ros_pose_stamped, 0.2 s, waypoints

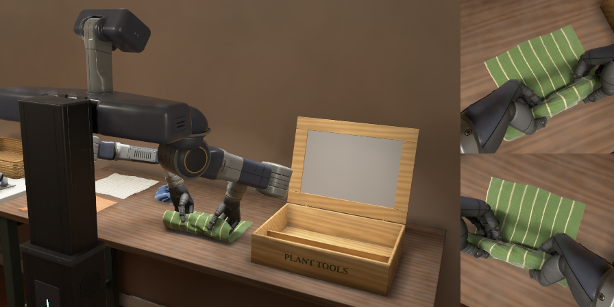R 506 -59 855, -62 38 -69, 74 0 -67, 11, tips 14 28 124, 21 53 125, 4 54 125, -12 63 121, -27 50 109. L 508 53 859, -60 -38 -71, -77 0 64, 23, tips 15 -23 124, 22 -60 128, 4 -62 126, -13 -64 123, -28 -66 111. Base. Camera -863 -817 1538, 86 44 -25, 46 -89 2
right_pose: {position: {x: 0.5056, y: -0.0587, z: 0.8551}, orientation: {x: -0.696, y: -0.599, z: 0.122, w: 0.375}}
right_gripper: {position: 0.0105}
right_thumb: {thumb_x: 0.0143, thumb_y: 0.0282, thumb_z: 0.1241}
right_index: {index_x: 0.0208, index_y: 0.0533, index_z: 0.1250}
right_middle: {middle_x: 0.0038, middle_y: 0.0541, middle_z: 0.1247}
right_ring: {ring_x: -0.0124, ring_y: 0.0627, ring_z: 0.1213}
right_little: {little_x: -0.0274, little_y: 0.0504, little_z: 0.1092}
left_pose: {position: {x: 0.5075, y: 0.0529, z: 0.8589}, orientation: {x: 0.699, y: -0.605, z: -0.109, w: 0.366}}
left_gripper: {position: 0.0231}
left_thumb: {thumb_x: 0.0151, thumb_y: -0.0226, thumb_z: 0.1244}
left_index: {index_x: 0.0218, index_y: -0.0595, index_z: 0.1276}
left_middle: {middle_x: 0.0038, middle_y: -0.0619, middle_z: 0.1255}
left_ring: {ring_x: -0.0126, ring_y: -0.0642, ring_z: 0.1227}
left_little: {little_x: -0.0280, little_y: -0.0664, little_z: 0.1108}
base: {forward: 0.0000, left: 0.0000, turn_left: 0.000}

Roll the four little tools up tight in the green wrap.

right_pose: {position: {x: 0.5052, y: -0.0583, z: 0.8550}, orientation: {x: -0.696, y: -0.601, z: 0.121, w: 0.373}}
right_gripper: {position: 0.0000}
right_thumb: {thumb_x: 0.0159, thumb_y: 0.0391, thumb_z: 0.1217}
right_index: {index_x: 0.0204, index_y: 0.0470, index_z: 0.1231}
right_middle: {middle_x: 0.0039, middle_y: 0.0519, middle_z: 0.1237}
right_little: {little_x: -0.0274, little_y: 0.0503, little_z: 0.1092}
left_pose: {position: {x: 0.5093, y: 0.0533, z: 0.8621}, orientation: {x: 0.700, y: -0.624, z: -0.079, w: 0.337}}
left_gripper: {position: 0.0732}
left_thumb: {thumb_x: 0.0151, thumb_y: -0.0010, thumb_z: 0.1240}
left_index: {index_x: 0.0208, index_y: -0.0925, index_z: 0.1252}
left_middle: {middle_x: 0.0039, middle_y: -0.0912, middle_z: 0.1251}
left_ring: {ring_x: -0.0125, ring_y: -0.0896, ring_z: 0.1221}
left_little: {little_x: -0.0275, little_y: -0.0908, little_z: 0.1087}
